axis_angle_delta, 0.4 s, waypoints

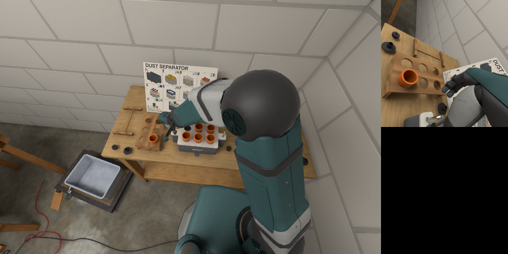R 349 439 165, 10 -5 -99, 44 90 0, 67, tips 15 5 124, 21 88 125, 4 88 125. Base. Head 21 58. Camera 4 197 826, 49 19 -85, 35 -94 0

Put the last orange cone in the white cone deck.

position: -5.0 7.5 -2.9; rotation: 0.01 0.01 1.00 7.8; gripper: 6.7; thumb: 0.0 0.1 0.0; index: 0.0 0.0 0.0; middle: 0.0 -0.1 0.0
base: 0.0 0.0 0.0
head: -0.2 0.0
